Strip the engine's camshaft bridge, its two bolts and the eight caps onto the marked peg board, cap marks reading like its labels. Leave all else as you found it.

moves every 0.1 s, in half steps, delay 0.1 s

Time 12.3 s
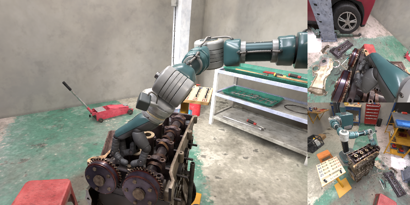C522 R488587356504596471407515535001t517535607i519557608m506544564r490541557l479541552e549529435

R499502496501440502500
R501502497499468503500
Rm500501500r500502499
R502502496500498500500
hold
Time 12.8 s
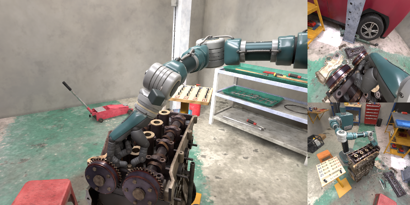C522 R488587356515595474401514495001t517535607i519557608m506545563r490543556l478542551e551529440

hold
R503502498t502513493i502489494
Rt500500499i500499500
Rt500499500i500501500
Rt500498500i499502500
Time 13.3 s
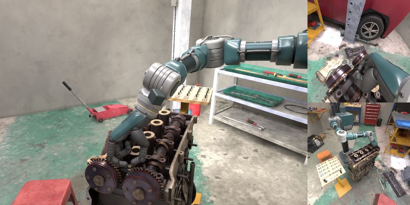C522 R488587356515595474401514495001t517535607i519557608m506545563r490543556l478542551e551529440

R503494501500506500500t500497500i499503500
R501486502500512500500t500496500i499503500
R499476503500516500500t500495500i499506500m500499504r500498504l500499501e498484497
R496472501498520501500m500498507r500499503l501497503e497482495
R476470507492538503500t501499500m500498507r500498507l501498505e496486493
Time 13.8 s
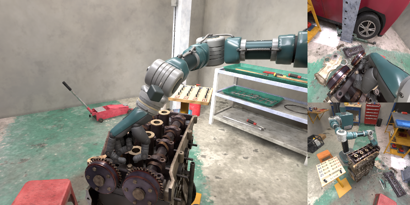C522 R488584357513595473401514503009t517530607i518563608m506544565r490542558l478541552e551528440

R457478515489556505500m500500506r500500504l500499503
R443486519486568507500t500500499m500500505r500500504l500500502
R442496518486572507500t500500499r500500502l500500502
R442508518487570506500m500500502r500500502e485514460
R444514517487560506500r500500502
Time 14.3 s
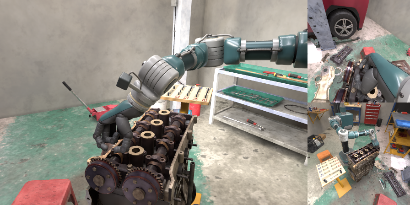C522 R475580361490592462416513552010t517529606i518565608m506543574r490541564l478539557e549528436

R459520511493538504500l501500502
R478520507497516502500r500499501
R494512502r500499501
R500504500500500500500l500500501
R502500499
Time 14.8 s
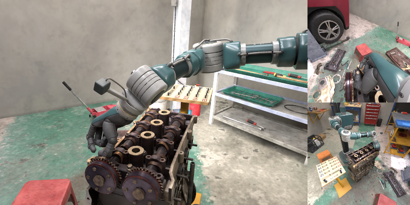C522 R467584363479590461430514570010t517529606i518565608m506543574r490540566l479539559e547531429

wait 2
R502506499
R502510499
R502514499
R502512499
R502510499
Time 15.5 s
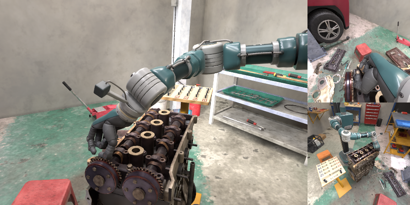C522 R467586363480590461430514570010t517529606i518565608m506543574r490540566l479539560e547532429

R502506499
hold
hold
hold
Rt500505500i501494499
hold
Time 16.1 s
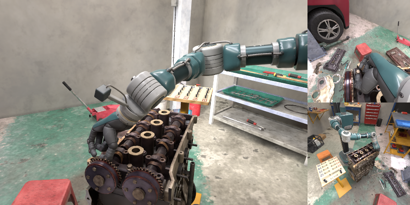C522 R467588363480590461429514569010t517529606i518565608m506543574r490540566l479539560e547533429

hold
Ri500495500
Rt500501500
Rt500501500i499500500
Ri500501500
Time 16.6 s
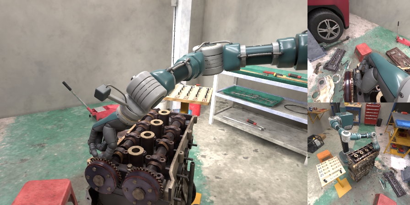C522 R467588363480590461430514569001t518535606i518559608m506543574r490540566l479539560e547533429

Rt501506496i502492495m500500499r500500499l500500499
Rt501505497i502492496m500500497r500500497l500500498
Ri501492497l501500497
Rm500500497r500500497
Rt500506497i501492496r500501498l500501498
Rt501507496m500500498r500501498
Rt501508496i502491495l500501499
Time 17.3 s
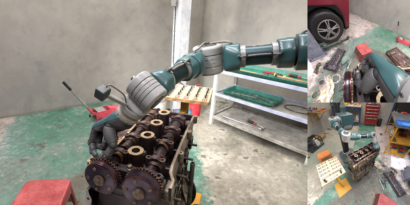C522 R467588364480590461430514570001t518535606i519558608m506543569r490541562l478540556e547533429

hold
Rt501509495i502490494m500500499r500500499
hold
Rt501511494i502488493l500500499
hold
Rt501512494i500487493m500501499r500501499
hold
Rt502513493i497486492m500500499l500500499
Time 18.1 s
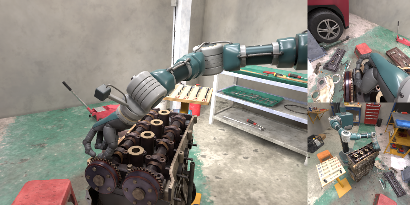C522 R467587364479590461430514570000t517535606i524557608m506544568r490541560l478540555e547533429

hold
Rt503515491i503485490m500500499r500500499
hold
Ri502484490m500500499l501501499
Rt503516490i503483489m500500499r499500499
hold
Rt503518489
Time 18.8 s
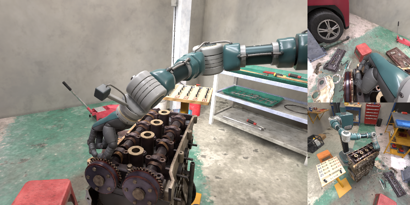C522 R467587364479590461429514569001t517535606i519557608m506544566r490542558l479541553e547533429

Ri504482488m500500499r500500499
Rt504519488l500500499
Ri504481487r500501499
hold
R503502498500484500500t504520487i504480486m500501499r500501499
R501502497500454500500e510496529
R499502498500430500500t504521486i505479485r500500499
R498502497502422499500t503522485m500500499l500501499
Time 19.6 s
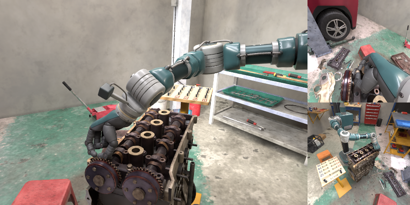C522 R467587364488590457417514554001t518535607i519557608m506545564r490543557l478541552e548533432

R498504497502422499500
R497504495500422500500
R499504496499436503500
R499502496499466503500
R502502496
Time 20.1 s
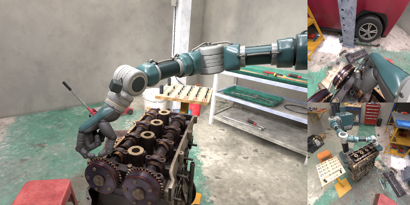C522 R467587364514590458401514496001t518535607i518557608m506545563r490543557l478542551e550535436

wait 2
Rt502513492i503487492
R503502498t500501499i500499499
Rt500499500i500501500
R503500498t500498500i500502500
R504494499500506500500t500497500i500502500e501490504
R504486502503510501500t500496500i499503500
